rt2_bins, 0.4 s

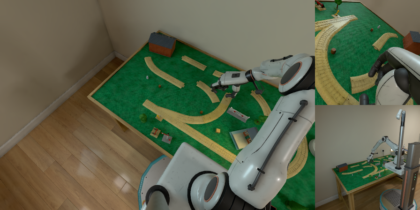R 620 140 795, -9 -3 -100, -19 98 -1, 31, tips 23 30 157, 23 103 159, 9 61 101, -14 57 87, -31 56 79. Base. Head 35 63. Camera -6 193 1597, 37 26 -89, 58 -82 0

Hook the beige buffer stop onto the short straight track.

0 101 184 137 132 88 169 198 128 128 128 128 128 128 128 128 129 128 127 132 128 127 131 128 128 128 128 128
